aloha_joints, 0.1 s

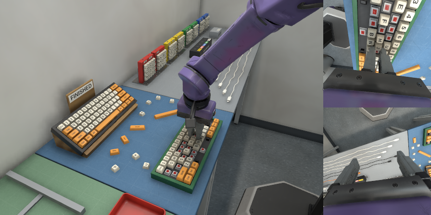R joints 145 31 70 114 105 101 -139, 353 -59 1146, 0 0 -100, 0 100 0, 94. L joints 154 47 -10 118 -37 -41 -63, 404 370 865, 3 -17 -99, 99 12 1, 14. Torso joints 742. Camera 196 877 1320, 45 -69 -56, -84 -54 0
[2.688, 0.819, -0.181, 2.053, -0.653, -0.719, -1.106, 0.15, 2.525, 0.539, 1.226, 1.986, 1.833, 1.769, -2.433, 1.00, 0.742]

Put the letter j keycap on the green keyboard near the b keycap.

[2.683, 0.820, -0.179, 2.051, -0.655, -0.717, -1.107, 0.31, 2.524, 0.537, 1.225, 1.983, 1.833, 1.769, -2.435, 1.00, 0.742]
